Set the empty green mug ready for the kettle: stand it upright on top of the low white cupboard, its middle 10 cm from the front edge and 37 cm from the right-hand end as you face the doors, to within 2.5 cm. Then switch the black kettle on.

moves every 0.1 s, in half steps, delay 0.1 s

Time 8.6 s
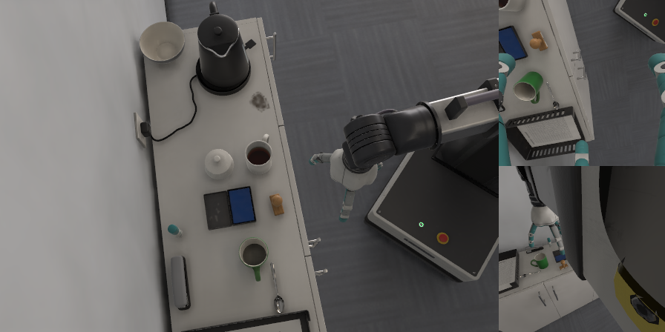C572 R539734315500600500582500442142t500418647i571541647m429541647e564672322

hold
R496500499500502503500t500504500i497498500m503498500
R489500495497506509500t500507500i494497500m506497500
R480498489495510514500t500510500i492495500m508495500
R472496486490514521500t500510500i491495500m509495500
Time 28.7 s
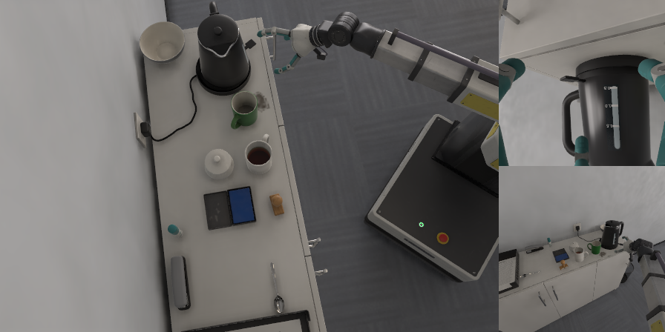C572 R504798445426564521445461426128t500428647i562536646m438536647e572759419

hold
R500498500500502500500
hold
hold
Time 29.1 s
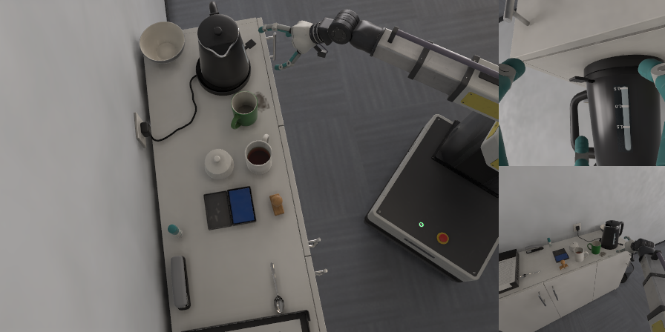C572 R504798446427564523443462427128t500428647i562536646m438536647e572759420

R500500500
Rt500504501i499499501m501499501
Rt500527507i490495505m510494505
Rt500555507i468484509m530482509
Rt500576496i461482509m537478509
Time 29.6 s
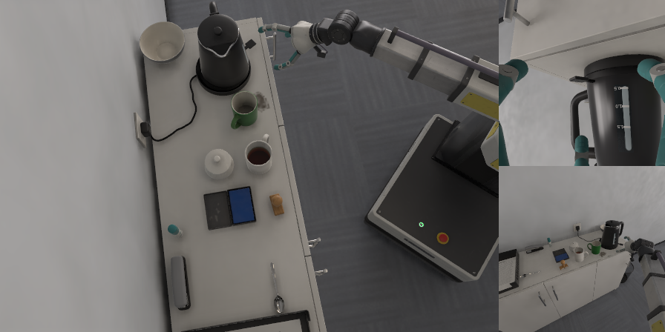C572 R504798446427564523443462427111t500443652i558534649m442533649e572759420

Rt500580476i464483505m534480505
Ri472486499m524486500
Rt500523486i486493499m513492499
Rt500506495i497499499m503498499
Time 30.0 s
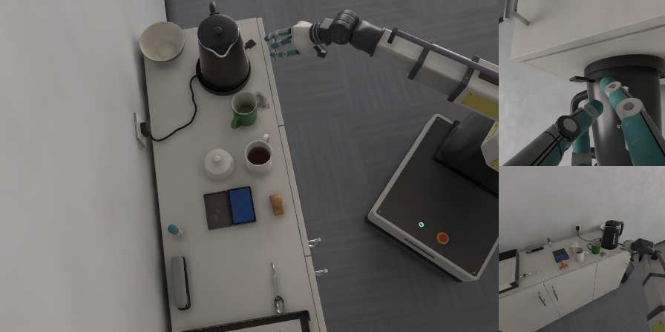C572 R504798446427564523443462427034t500529634i517514656m479511656e572759420

Rt500494504i497497494m505497494
Rt500485509i497495479m505497479
Rt500473514i498494461m505498461
Rt500477510i505499461m497503460
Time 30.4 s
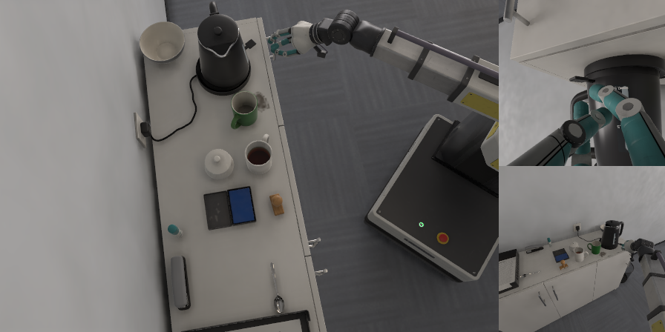C572 R504798446427564523443462427014t500521639i509508643m490505643e572759420

Rt500484507i506503473m494505473
Rt500490505i499502485
Rt500494502i503502497m497502496
Ri502502498
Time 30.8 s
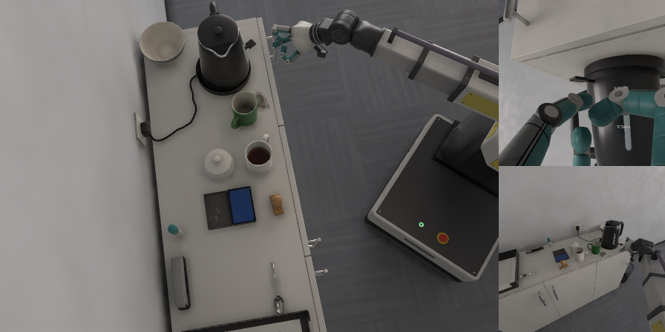C572 R504798446427564523443462427010t500504646i515508610m484509610e572759420

R494500503
R480500509
R462502516500500497500
R442504522
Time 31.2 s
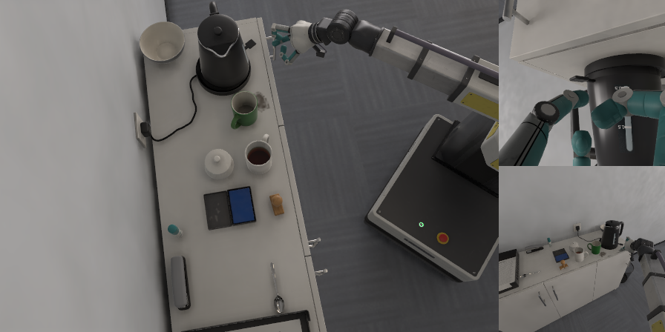C572 R502798448427564523443462427010t500500647i517510608m483510609e568759421

R432506526499500496500
R430508529497500494500
R440512525497500492500
R461516515496500487500
